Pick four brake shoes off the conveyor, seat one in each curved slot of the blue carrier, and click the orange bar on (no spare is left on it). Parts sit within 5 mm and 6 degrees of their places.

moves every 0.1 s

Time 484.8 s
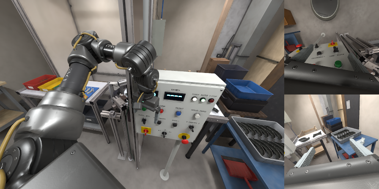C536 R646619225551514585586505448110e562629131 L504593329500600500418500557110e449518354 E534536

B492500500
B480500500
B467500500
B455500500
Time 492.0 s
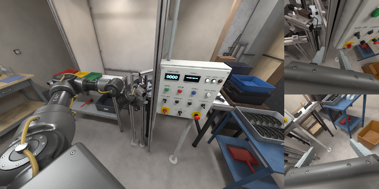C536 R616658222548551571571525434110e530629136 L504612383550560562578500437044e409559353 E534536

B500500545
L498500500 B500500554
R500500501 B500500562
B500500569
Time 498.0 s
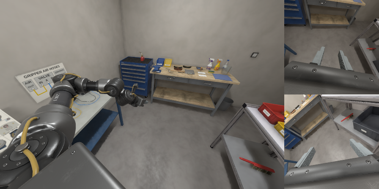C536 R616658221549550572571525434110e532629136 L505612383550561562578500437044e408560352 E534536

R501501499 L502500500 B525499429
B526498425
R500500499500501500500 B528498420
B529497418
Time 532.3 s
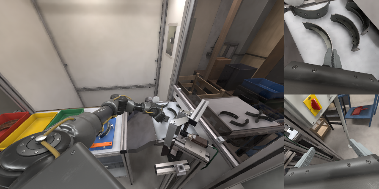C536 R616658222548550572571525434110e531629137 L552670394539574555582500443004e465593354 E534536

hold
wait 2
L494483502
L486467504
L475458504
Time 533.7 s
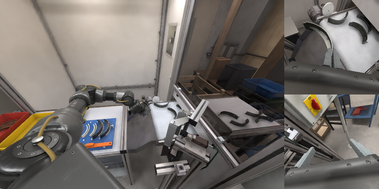C536 R616658222548550572571525434110e531629136 L509646391538574555582500443004e420576355 E534536

L444488490500499500500
L444489488
L445490486
L445493484
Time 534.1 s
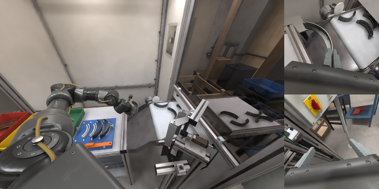C536 R616658222548550572571525434110e531629136 L486641387538574555583500444004e398570346 E534536

L446494482
L446496480
L447497478
L448500476
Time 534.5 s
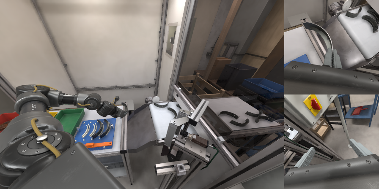C536 R616658222548550572571525434110e531629136 L464640379538574555583500444004e379563330 E534536

L449501475
L450502474
L450503472e475477457
L451504471500499500500
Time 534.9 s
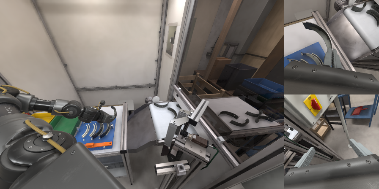C536 R616658222548550572571525434110e531629136 L443641369538575555583500444004e366552313 E534536

L452504472
L451504472
L450505472
L449508476e491486466
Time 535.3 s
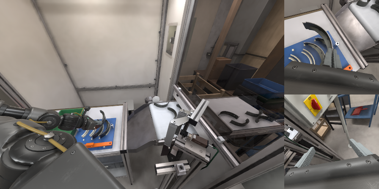C536 R616657222548550572571525434110e531629136 L423642357538574555583499444004e361543298 E534536

L449512480
L456514487
L465514492
L480508497
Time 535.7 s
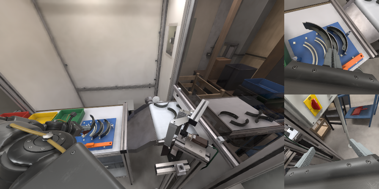C536 R616658222549550572571525434110e531629137 L405648351538574555583499444004e359541290 E534536

L493502499
hold
hold
hold
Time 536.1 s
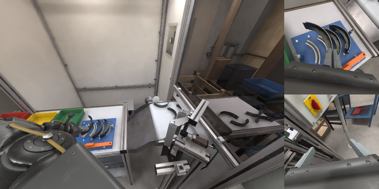C536 R616658222548550572571525434110e531629137 L403649351537575555583499444004e358541289 E534536

L500514500501500500500
L500527500
L501529500501500500500
L500523500
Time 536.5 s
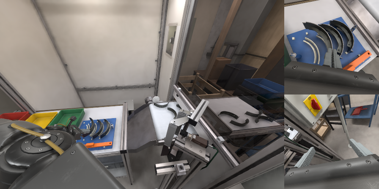C536 R616658222548550572571525434110e531629136 L403657351538574556583500444004e359548295 E534536

L501517499
L501513499501500500526
L500507499
hold
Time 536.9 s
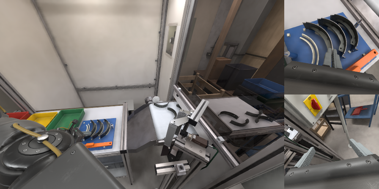C536 R616658222548550572571525434110e531629137 L403663351538574556583500444011e360552300 E534536

L500500499
hold
hold
hold
hold
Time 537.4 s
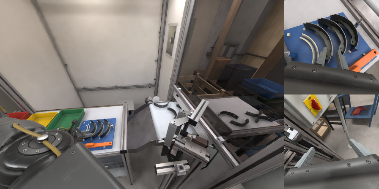C536 R616658222548550572571525434110e531629137 L403663351538574556583500444030e360553300 E534536

L504483501
L510466503499500500503
L522459506
L535463509
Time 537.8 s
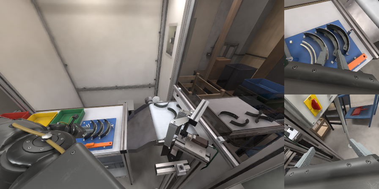C536 R616658222549550572571525434110e531629137 L410651353538574556583500444033e359545295 E534536

L546475515500501501500
L552489519499501501500
L555498521
L555499520499501500500
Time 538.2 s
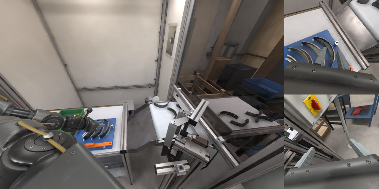C536 R616658222549550572571525434110e531629137 L428646359537575555583500444033e362547303 E534536

L555499519
L554499518499501501500
L555499518499501501500
L555499519499501501500
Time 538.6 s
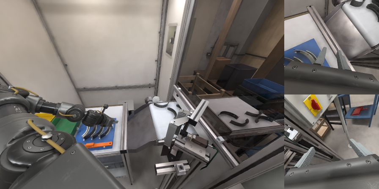C536 R616658222549550572571525434110e531629137 L453646367537576553582500442033e370557320 E534536

L555500519499501500500
L554501517499501501500
L555501516499502501500
L556500516499502501500e550515542
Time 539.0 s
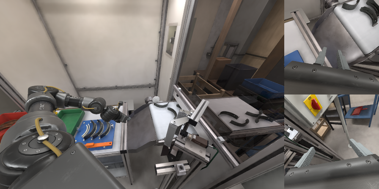C536 R616658222549550571571525434110e531629137 L473646373538577552581500441033e386568337 E534536

L556501515499501501500
L556501514499501501500
L556503513498502501500
L555503512498502501500
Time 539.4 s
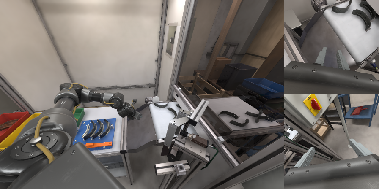C536 R616658222549550571571525434110e531629137 L496647379538578549579500439033e408572351 E534536

L556503512499502502500
L557504511499502502500
L557504510499502501500
L556504509498502501500e557501510
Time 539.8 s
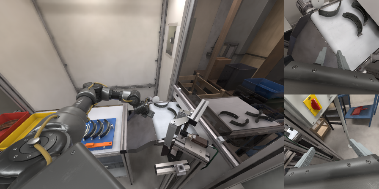C536 R616658222549550571571525434110e531629137 L522649384538580546577500436033e432575359 E534536

L556504509498502501500
L556504509499502502500
L556505508499502502500
L556504509498502501500
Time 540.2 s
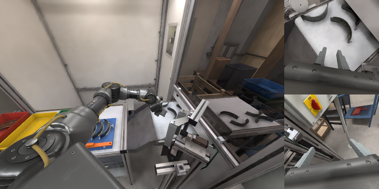C536 R616658222549550571571525434110e531629137 L545651388537582543575500434033e456576360 E534536

L555505509498502501500
L554505508499502501500
L548504507499502501500
L539503506499502501500
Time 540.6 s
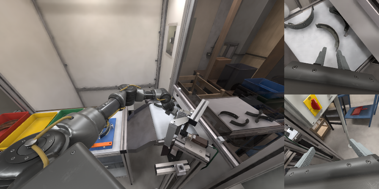C536 R616658222549550571571525434110e531629137 L566653391537584539573500432033e479577355 E534536

L522501504
hold
hold
hold
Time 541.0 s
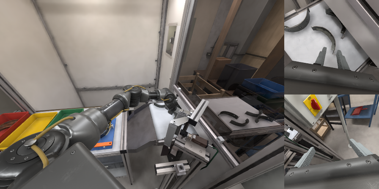C536 R616658222549550572571525434110e531629137 L570653392537584539573500432033e486577352 E534536

hold
hold
hold
L501501500
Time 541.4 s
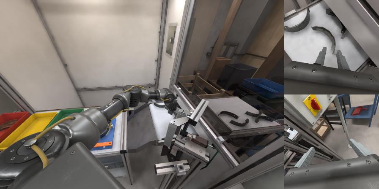C536 R616658222548550572571525434110e531629137 L570653392537584539573500432033e486577352 E534536

L500501500
hold
hold
hold
L509511500
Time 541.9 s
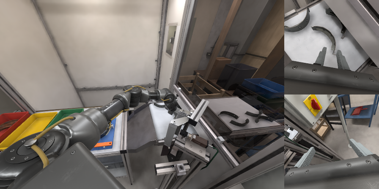C536 R616658222548550572571525434110e531629137 L570653392537584539573500432033e486577352 E534536

L517523501
L520531500501499499500
L516529502
L510527502
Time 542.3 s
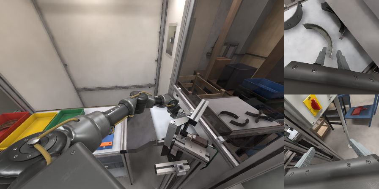C536 R616658222548550572571525434110e531629137 L577664392537584540573500432033e495584345 E534536

L505522502
L502514501
hold
hold
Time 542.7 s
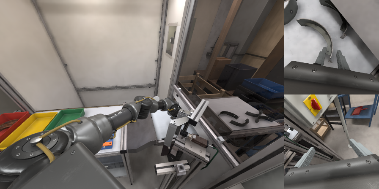C536 R616658222549550572571525434110e531629137 L578670393537584540573500432033e500588341 E534536

L500500500500500500467
hold
hold
hold
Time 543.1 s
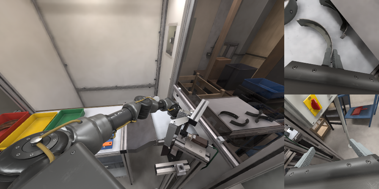C536 R616658222548550572571525434110e531629137 L578670393537584540573500432005e500588341 E534536

hold
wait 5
L499499501
hold
hold
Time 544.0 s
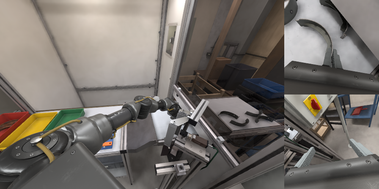C536 R616658222548550572571525434110e531629137 L578670393537584540573500432005e499588341 E534536

hold
L500482500
L498464499
L490453499
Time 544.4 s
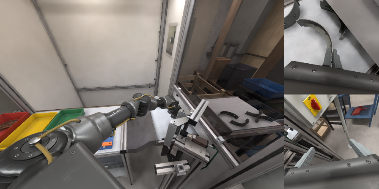C536 R616658222548550572571525434110e531629136 L578666393537584540574500432005e497584345 E534536

L478456498
L462469497
L449484496
L442494495
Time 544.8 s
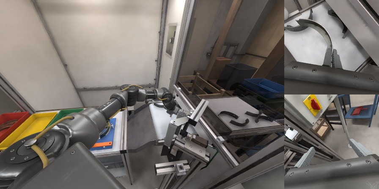C536 R616658222548550572571525434110e531629137 L567651392537584540574500432005e478577355 E534536

L442496495
L443497495
L444496494e444493507
L443495494
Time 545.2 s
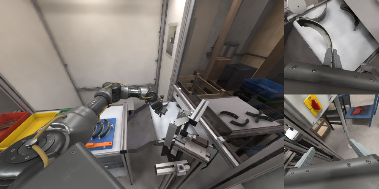C536 R616658222548550572571525434110e531629136 L541649390537584540574500432005e455575360 E534536

L442495494
L442496494500501500500
L443496493
L444496491
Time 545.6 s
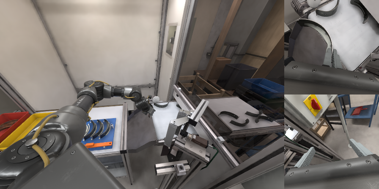C536 R616658222548550572571525434110e531629136 L518648387538584540573500432005e431573359 E534536

L444497490
L444497489
L443497488
L444496487
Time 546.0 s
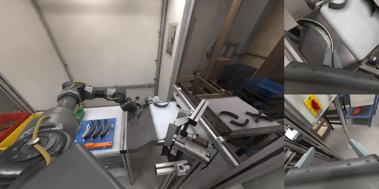C536 R616658222548550572571525434110e531629137 L495647383538584540573500431005e408570352 E534536

L444497486
L445497484
L446498483
L446498482
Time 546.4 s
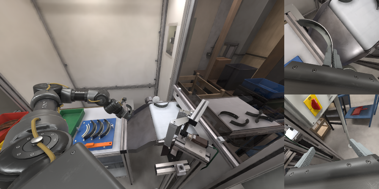C536 R616658222548550572571525434110e531629136 L472646377538584540573500432005e388566339 E534536

L447498481
L447497481
L447498480
Re500500499 L447498478e468481453
